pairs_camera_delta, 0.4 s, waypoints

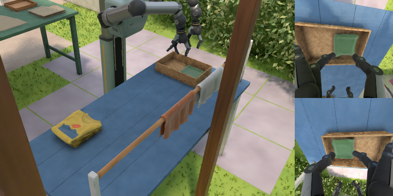R 236 -308 1900, 12 80 59, -79 -28 55, 45, tips 0 -32 145, 23 102 130, 0 31 147, -23 102 130. L 338 -381 2012, 2 87 49, 80 29 -53, 44, tips 0 32 145, 23 -103 129, 0 -30 147, -23 -102 129. Base. Camera 1908, 3 -79 -61

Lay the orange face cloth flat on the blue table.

R: position x=-1 y=-1 z=-6 rotation rx=+0.0 ry=+0.0 rz=+0.1 grip=+1 thumb thumb_x=+0 thumb_y=+0 thumb_z=+0 index index_x=+0 index_y=+1 index_z=-1 middle middle_x=+0 middle_y=+0 middle_z=+0 ring ring_x=+0 ring_y=+0 ring_z=+0 | L: position x=+3 y=-4 z=-4 grip=+1 thumb thumb_x=+0 thumb_y=+0 thumb_z=+0 index index_x=+0 index_y=+0 index_z=+0 middle middle_x=+0 middle_y=+0 middle_z=+0 ring ring_x=+0 ring_y=+0 ring_z=+0 | base forward=+0 left=+0 turn_left=+0.0
